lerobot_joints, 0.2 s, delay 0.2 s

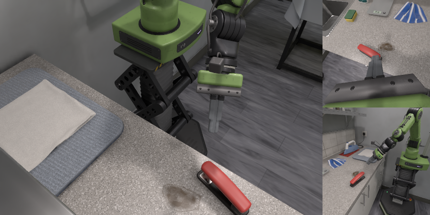R joints 19 36 -10 111 19 -4 -149, 427 -330 151, 32 -62 -72, -88 -47 1, 0. Torso joints 297. Camera 569 -705 656, -40 52 -75, 80 60 -1
{"j1.pos": 19.1, "j2.pos": 36.2, "j3.pos": -10.2, "j4.pos": 111.0, "j5.pos": 18.9, "j6.pos": -3.7, "j7.pos": -148.7, "grip.pos": 0, "t1.pos": 296.8}

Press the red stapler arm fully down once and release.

{"j1.pos": 22.2, "j2.pos": 38.7, "j3.pos": -9.8, "j4.pos": 110.3, "j5.pos": 12.2, "j6.pos": -9.2, "j7.pos": -156.3, "grip.pos": 0, "t1.pos": 296.8}
